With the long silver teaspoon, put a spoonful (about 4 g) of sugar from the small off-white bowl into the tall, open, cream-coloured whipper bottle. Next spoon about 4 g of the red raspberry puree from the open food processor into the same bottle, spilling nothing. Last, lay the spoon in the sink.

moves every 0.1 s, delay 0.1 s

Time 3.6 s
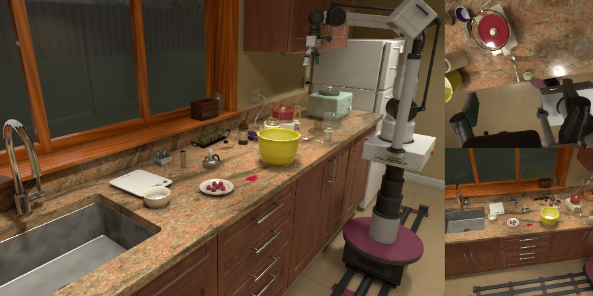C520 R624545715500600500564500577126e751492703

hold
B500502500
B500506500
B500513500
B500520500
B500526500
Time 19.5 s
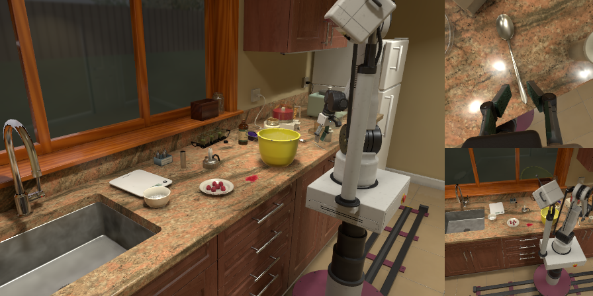C520 R633641673487597521585500553030e640493578

R502521500
R500515500499496500500
R500508499
R500504499
hold
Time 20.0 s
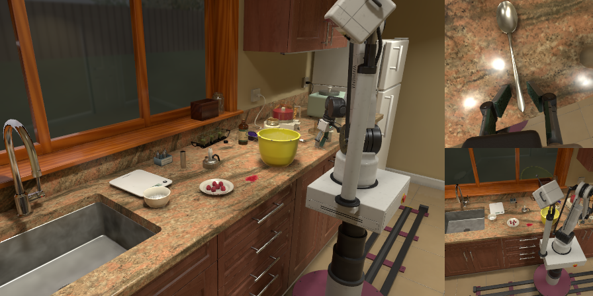C520 R634648673485597519580500560030e641495590

hold
hold
R500500501500500500478
hold
hold
R500500500
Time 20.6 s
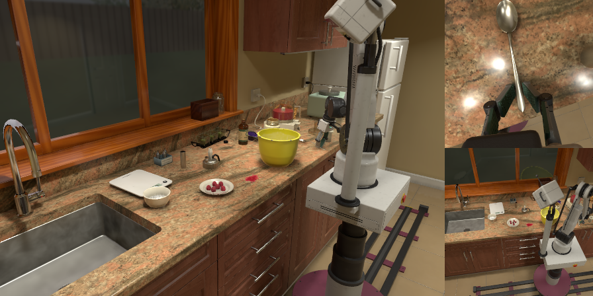C520 R634648673485597519580500560012e641495591

hold
hold
R500500500500500500495
hold
hold
hold
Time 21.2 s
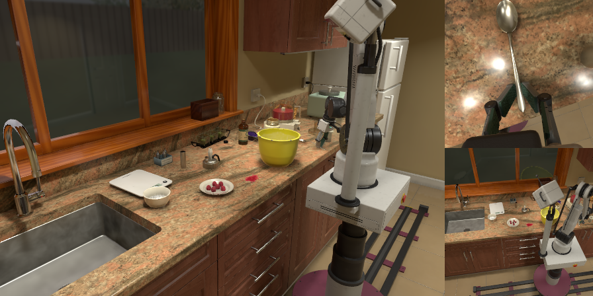C520 R634648673485597519580500560011e641495591

hold
R500494499
R501487498
R502475497
R503464496
R503453496
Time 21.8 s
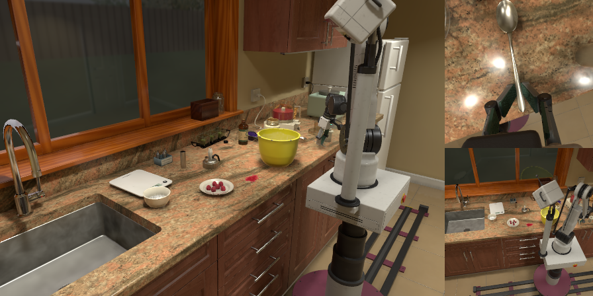C520 R634643673485597519580500560011e641494585

R501445495501498500500
R495440496501494500500
R487439498501489500500
R474439501500482500500
R463441503500476499500
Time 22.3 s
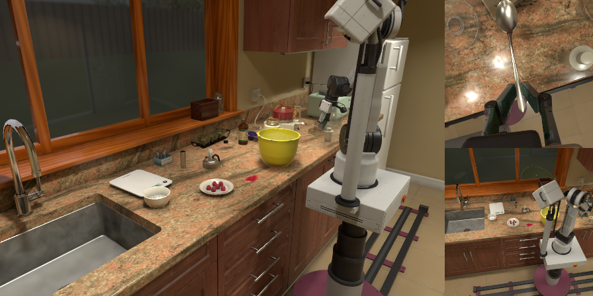C520 R631617671484597517573500569011e640493554

R451447501499471499500
R442455496499469499500
R434466490499470499500
R429475483499472498500
R425484477499473498500
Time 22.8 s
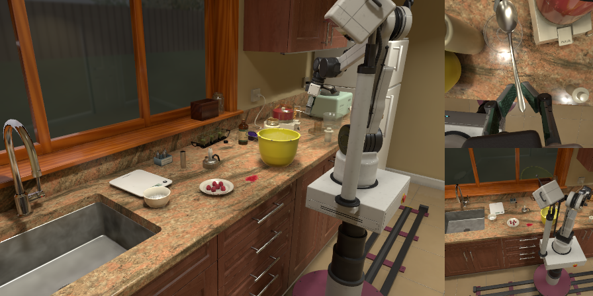C520 R607599669482598508539499592011e644494549

R422489473498474498500
R421492471498475498500
R420494470499475497500
R420494470499475497500
R420494470500475497500
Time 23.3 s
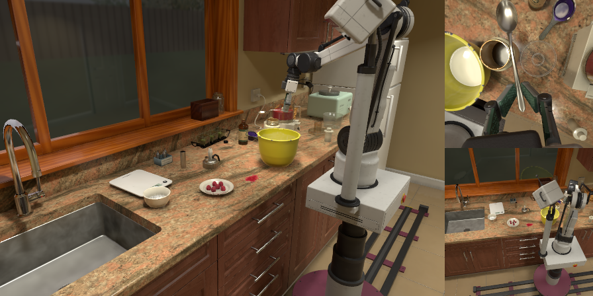C520 R574595658486599501503499600011e646493555

R421495469500476497500
R422496466500476497500
R424499461500477496500
R427501457501478495500
R430503453502479495500
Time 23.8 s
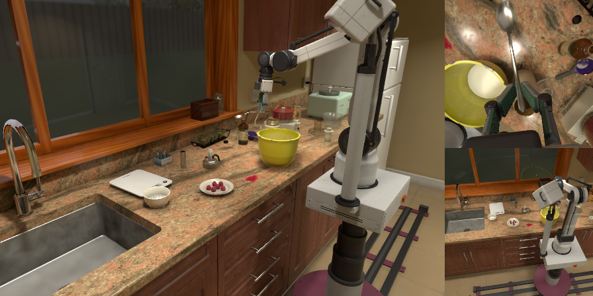C520 R542593644493600498470500595011e639492567

R432504449502480495500
R433505448502481494500
R433506447503481494500
R433506447503481494500
R434506447504481495500
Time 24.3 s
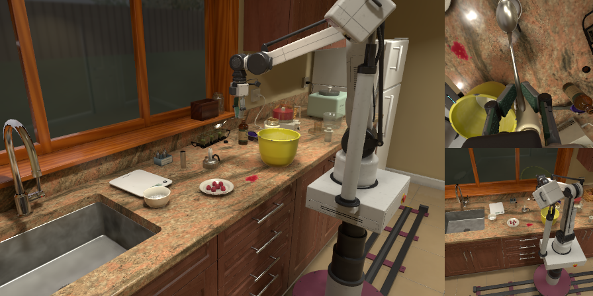C520 R514595623503600502444500583011e623494573

R434506447504481495500
R435506447504481495500
R436506446505481495500
R438507446505482495500
R443508444506484495500
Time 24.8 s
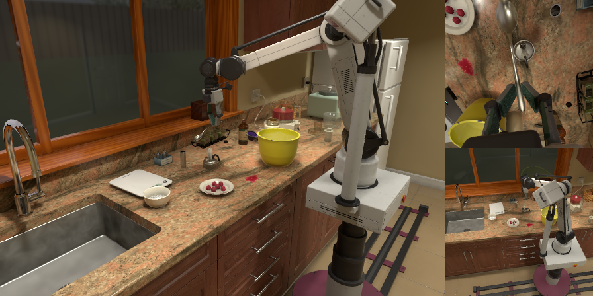C520 R487598601510599511424500565011e600500572

R449509442507486495500
R456510439509489495500
R462511437509491495500
R465512435510492495500
R467512435510493495500
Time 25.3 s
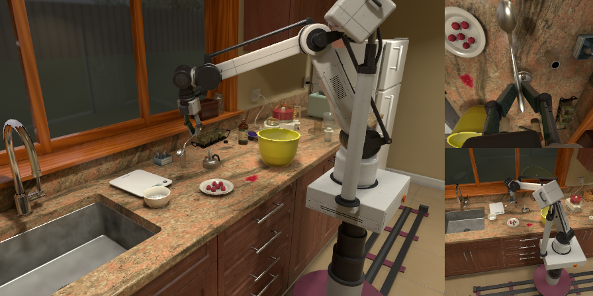C520 R467602575515596525414500551011e581509564

R469513435511493495500
R470513436511494495500
R472512441510494495500
R475510448508495496500
R481508460506496497500
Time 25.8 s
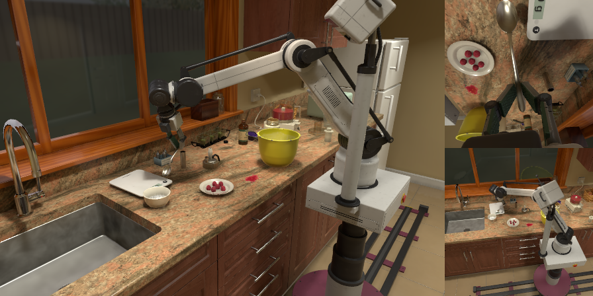C520 R456607552519590539410500544011e567520552

R487506472504497498500
R493503485
hold
hold
R500500499500500500500
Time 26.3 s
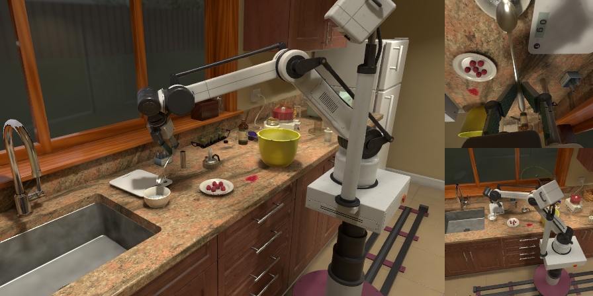C520 R451608542520588544409500541011e560528545

hold
R500500500
R500504499502500499500
R498511498504500498500
R497519496506500497500
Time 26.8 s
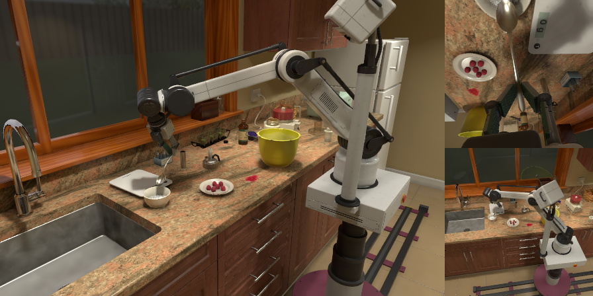C520 R451609542520587545409500541011e560529545

R497524497506500497500
R499524498505499498500
R500521499502499499500
R499518498499500500500
R499515497496500502500
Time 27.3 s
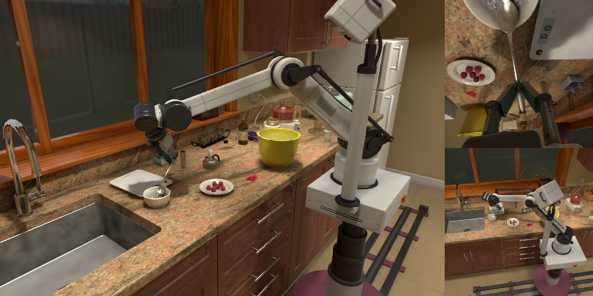C520 R450619541522583550408500540011e555535542

R498515497493500503500
R499515497490500504500
R499516498488500505500
R499517498486500506500
R500518498484500507500
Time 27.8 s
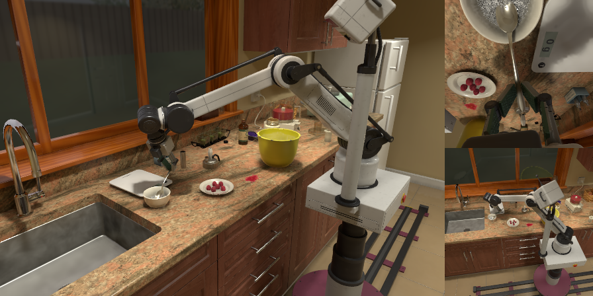C520 R450626540517591539408500540011e557532545

R500518499482500508500
R499518499481500508500
R499516499481500508500
R500515500481500508500
R501514501480500508500
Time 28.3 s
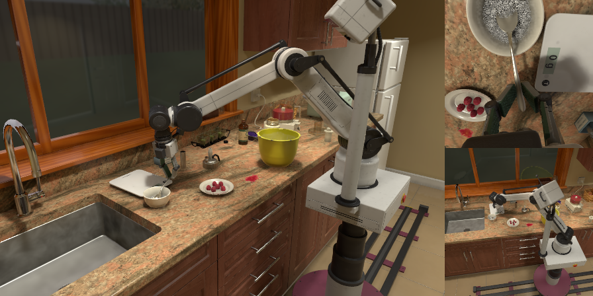C520 R450633539506599514408500540011e561526551

R501513502480501508500
R501511503480500508500
R501508503481500508500
R501504503482500508500
R501501503485501507500
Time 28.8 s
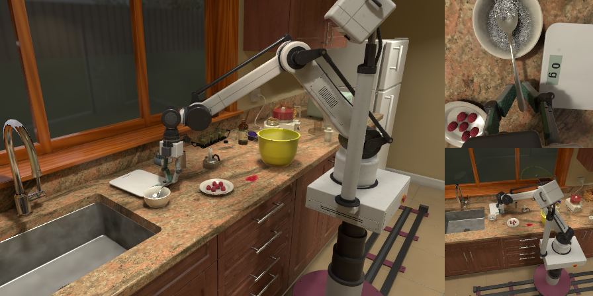C520 R450638540494599486408500540011e566521559

R501497502487501506500
R501496501491500504500
hold
hold
R500500500499500500500
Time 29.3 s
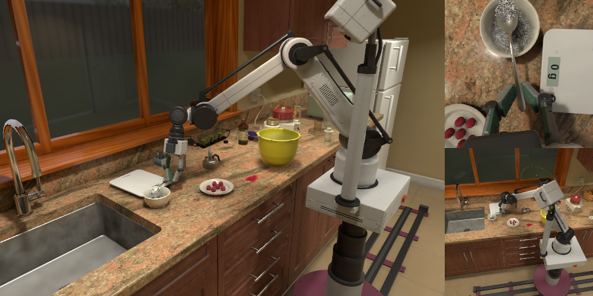C520 R450637541489596474408500540011e568519562

hold
hold
hold
hold
hold
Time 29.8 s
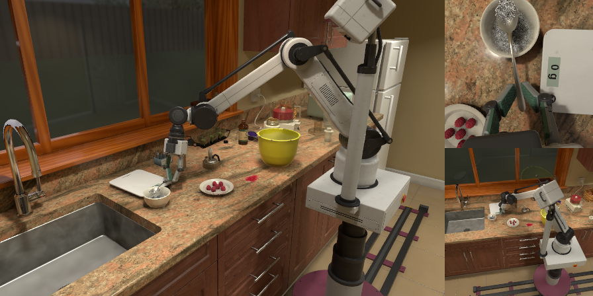C520 R450637541489596474408500540011e568519562

R500498502
R501495503
R503491506
R506486509500501500500
R511481515500502500500
R516476522
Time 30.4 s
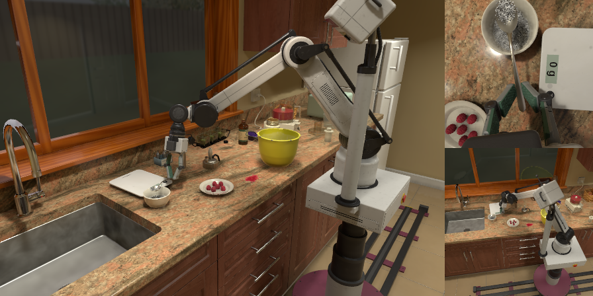C520 R452633543489596474409500541011e571516563

R521473529500503500500
R526470535500504500500
R531469540500504500500
R535468544500504500500
R537468546500505500500
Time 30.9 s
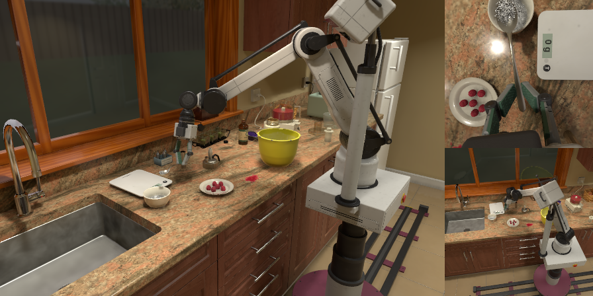C520 R460623555487596474411500545011e581509567

R538469547500505500500
R540472547500505500500
R542474547500505500500
R545477547500505500500
R547480547500505499500
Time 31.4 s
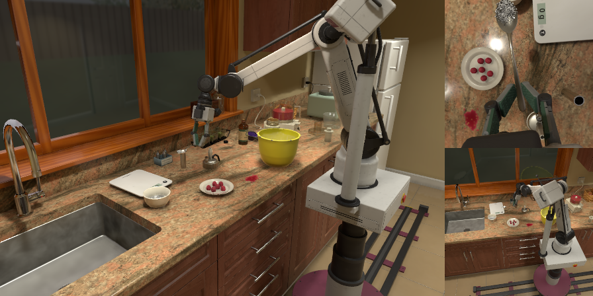C520 R479609576485596475414500552011e604499572

R550484547500506499500
R551486547500506499500
R553488547500506500500
R554489547501506500500
R554490547501505499500
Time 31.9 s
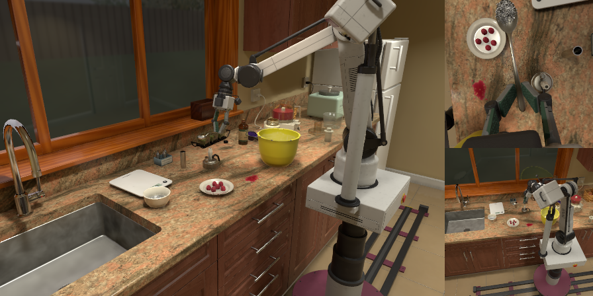C520 R500602596483595476419500559011e622494572

R554491546501505499500
R553493546500506499500
R553494545500506499500
R552496545500506499500
R551497544501505499500
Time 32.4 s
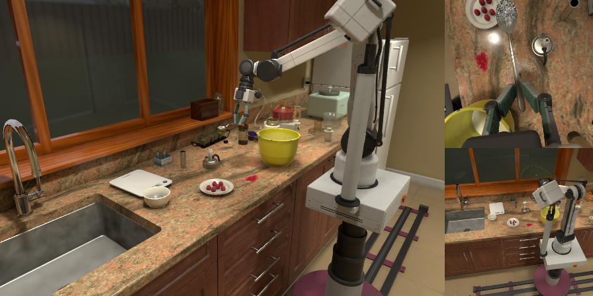C520 R523599615481596477424500565011e636493568

R551499544501505499500
R551500543501505500500
R551501543501506500500
R550502542501506499500
R550502542500505499500
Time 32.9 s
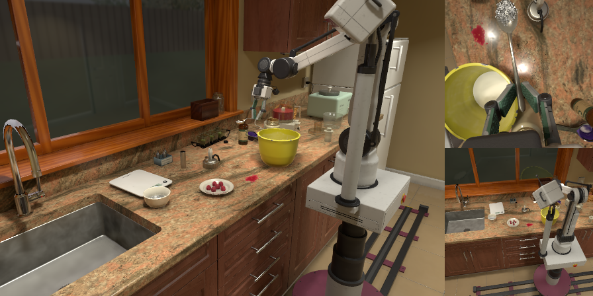C520 R545598633479595479430500571011e642492564

R550502542500505499500
R550502543500505499500
R551502542501505499500
R550502543501505499500
R550502542501505499500
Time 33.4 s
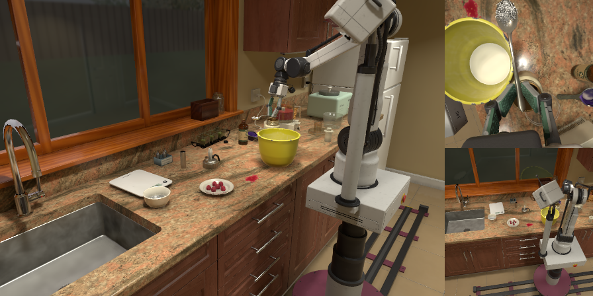C520 R566599651477595481435500576011e641492563

R547502540501505499500
R543502537500505499500
R536501531500504499500
R530501526500503499500
R522501519
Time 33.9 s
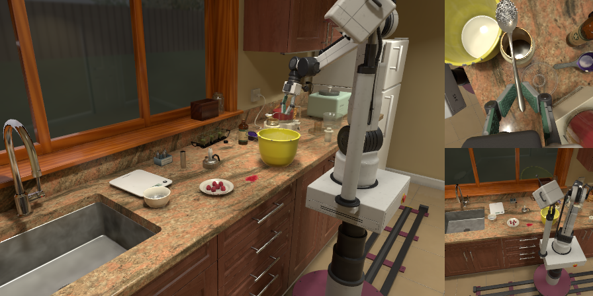C520 R585600666476596482441500580011e639492568

R515501513501502499500
R508500508
R504500504500501500500
hold
hold
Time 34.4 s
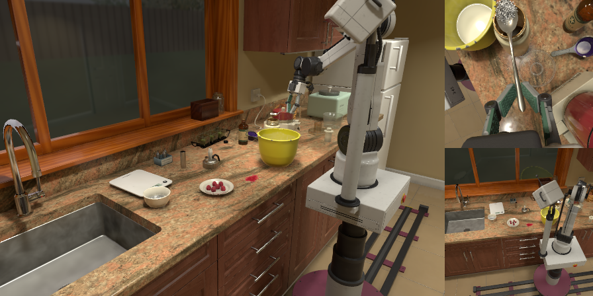C520 R590600670477596483442500582011e639492569

hold
R499501500502500498500
R499501500504500495500
R498496499508500489500
R498488499511500484500
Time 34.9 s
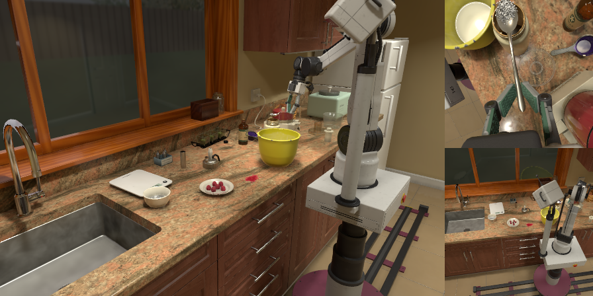C520 R590600670480597486442500582011e639492568

R497481498514500481500
R496477498516500479500
R495476496516500478500
R493476495517500478500
R491477494516500478500
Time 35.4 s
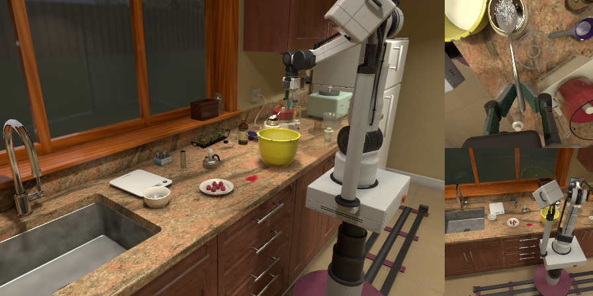C520 R588592669509599506443500582011e643493560

R489478493516500478500
R487480491516500477500
R486481490516500477500
R484483488516500477500
R482483488516500478500
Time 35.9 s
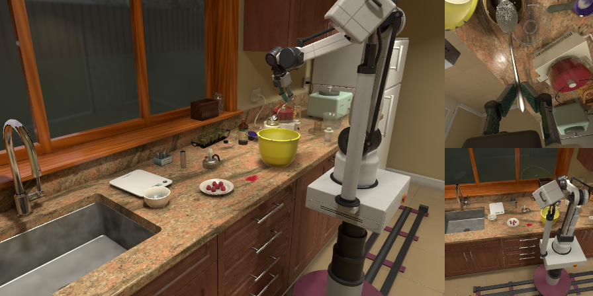C520 R583583666540587528442500582011e643492562

R480485486516500478500
R480487485516500478500
R481489486515500479500
R483492488512500482500
R488495492508501488500
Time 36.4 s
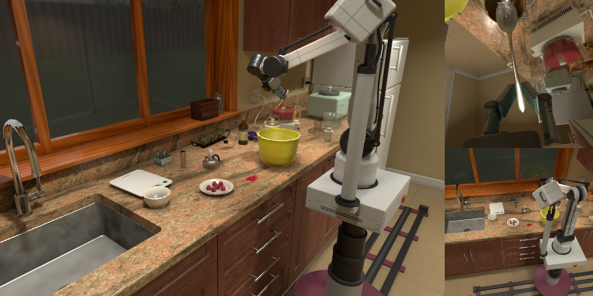C520 R576578661562564545442500581011e636493568

hold
hold
hold
hold
hold
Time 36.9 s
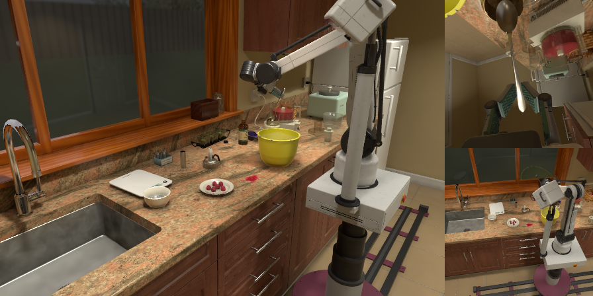C520 R573577659569554548443500582011e630493571

hold
hold
hold
hold
hold
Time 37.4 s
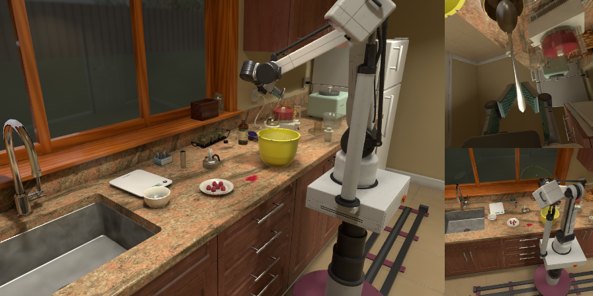C520 R573577659569554548443500582011e630493571

hold
hold
hold
hold
R502496501499500501500
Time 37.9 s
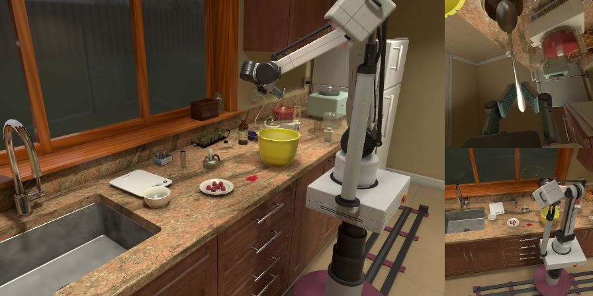C520 R573577659569554548443500582011e630493571

R505492503497500504500
R512485508495500508500
R520480514492499511500
R531478522490499514500
R541478530489500516500
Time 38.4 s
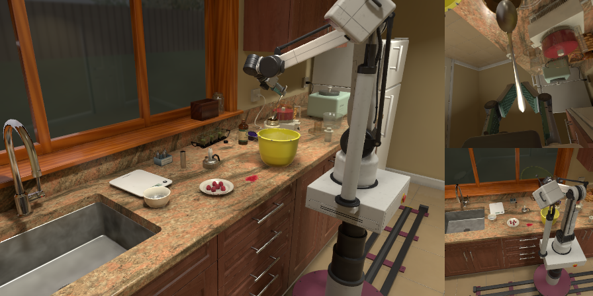C520 R576573661565562545443500582011e636492568

R547481538489501516500
R548485544490502516500
R543491551491503514500
R538497557493505512500
R530502562495506510500
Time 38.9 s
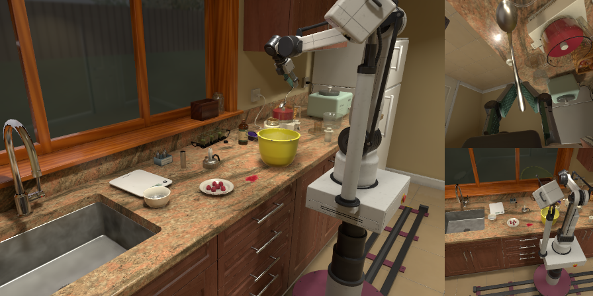C520 R595565677549581532444501583011e644493560

R524505566496508508500
R521507567496509508500
R520508567496509507500
R518508562497509507500
R516507555498508506500
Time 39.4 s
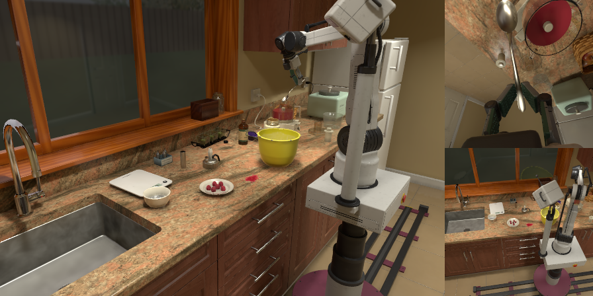C520 R606567706540590519455501590011e633494581

R512505542499506505500
R509504530499504504500
R505502516
hold
hold
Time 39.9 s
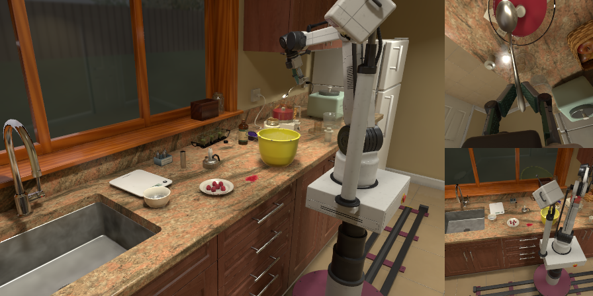C520 R611569721535593514462500593011e631496592

hold
R499509500499500501500
R498519500499500503500
R498531500498500505500
R497538500497500507500
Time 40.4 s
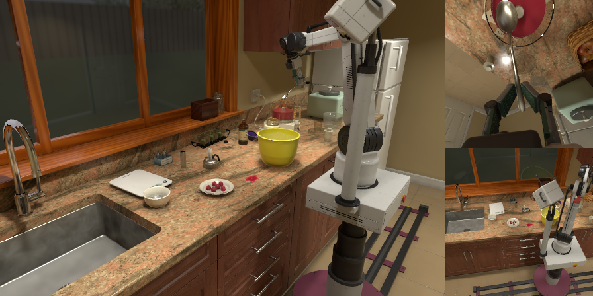C520 R611573721533593514462500593011e631496593

R496539499
R494536498
R493530497500500500500
R493526497501500498500
R494522498
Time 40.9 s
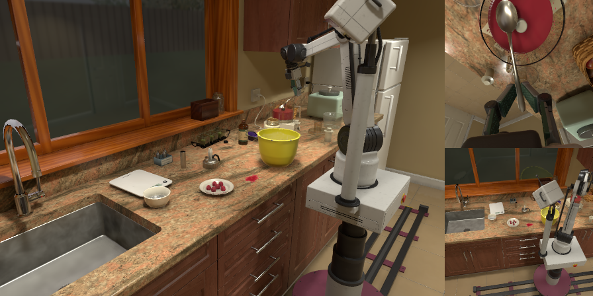C520 R609588720529595512462500593011e630497596

R496519498500500500500
R498512499
hold
hold
R502501501498500504500
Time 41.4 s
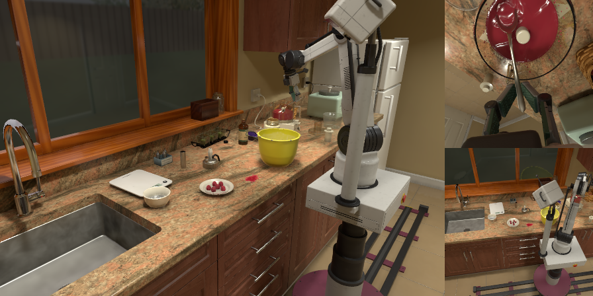C520 R607594720529595512462500593011e629498598

R510504504491500520500
R519506508484500537500
R521496509485501538500
R516483507490500526500
R507478503496500512500
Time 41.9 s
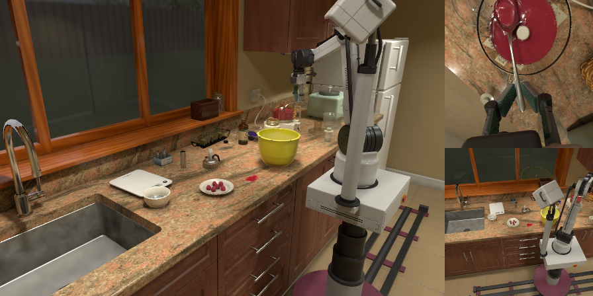C520 R613595722496600497463501593011e635499603

R503483501499500504500
R502491501
R501496501500500501500
R501505501497500507500
R501514501494500515500
